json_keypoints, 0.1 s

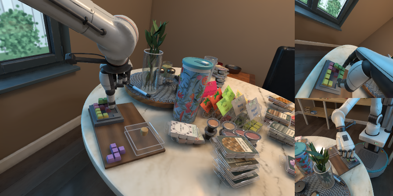R 618 11 75, 8 1 -100, 57 82 5, 30, tips 21 31 176, 22 101 178, 9 64 89, -14 61 79, -31 59 72. Camera 268 -424 401, 70 53 -49, 65 -75 11
{"arm": {"points": [608.7, 10.3, 194.4, 603.4, -9.2, 73.5, 632.0, 31.8, 76.0], "thumb": [21.4, 31.0, 176.2], "index": [21.6, 100.8, 177.9], "middle": [9.4, 64.2, 89.1], "ring": [-14.2, 61.0, 79.4], "little": [-31.2, 59.2, 72.2]}}

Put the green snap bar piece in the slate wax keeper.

{"arm": {"points": [614.4, 11.7, 193.3, 614.2, -0.2, 72.6, 630.7, 30.8, 74.6], "thumb": [22.3, 46.4, 173.5], "index": [23.4, 85.8, 174.9], "middle": [9.4, 63.8, 89.0], "ring": [-14.6, 60.8, 79.5], "little": [-30.5, 58.9, 72.7]}}
